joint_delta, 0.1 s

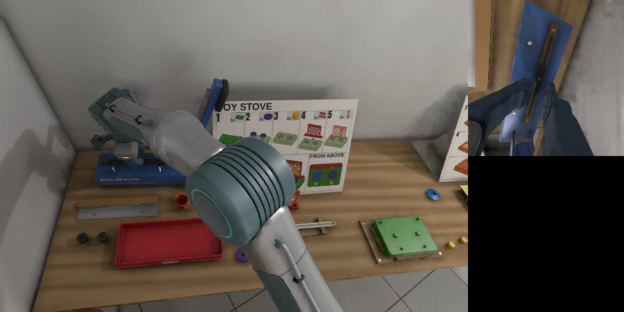R joints -4 43 72 -15 51 138, 759 4 96, 26 -18 -95, 77 -55 32, 19. Torso joints 56. Base. Camera 219 172 752, 43 -46 -78, -65 -76 9

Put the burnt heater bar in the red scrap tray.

R500506509497486505500 B500500500
